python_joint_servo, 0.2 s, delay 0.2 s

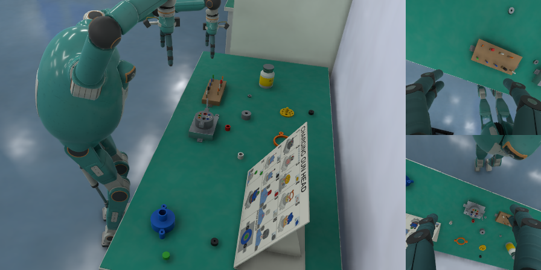R joints -7 147 55 101 -34 94 139, 322 -187 395, 0 0 -100, 0 100 0, 126, tips 0 -75 146, 12 74 147, -12 74 147. L joints 96 47 -57 69 88 -105 126, 575 186 202, 0 0 -100, -10 -100 0, 110, tips 0 64 146, 12 -63 147, -12 -63 147. Torso joints 469. Base. Camera 182 -1469 1067, 17 75 -64, 98 -19 3
right.servo_j([-0.122, 2.562, 0.958, 1.767, -0.593, 1.644, 2.431])
right.gripper.move(0.126)
right.move_thumb(0.000, -0.075, 0.146)
right.move_index(0.012, 0.074, 0.147)
right.move_middle(-0.012, 0.074, 0.147)
left.servo_j([1.679, 0.827, -0.999, 1.201, 1.530, -1.837, 2.207])
left.gripper.move(0.110)
left.move_thumb(0.000, 0.064, 0.146)
left.move_index(0.012, -0.063, 0.147)
left.move_middle(-0.012, -0.063, 0.147)
torso.move(0.469)
base.move(0.000, 0.000, 0.000)

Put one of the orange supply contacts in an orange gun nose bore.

right.servo_j([-0.119, 2.562, 0.959, 1.767, -0.592, 1.645, 2.433])
left.servo_j([1.742, 0.644, -1.037, 1.093, 1.512, -1.814, 2.074])
left.gripper.move(0.086)
left.move_thumb(0.000, 0.055, 0.146)
left.move_index(0.012, -0.046, 0.147)
left.move_middle(-0.012, -0.046, 0.147)
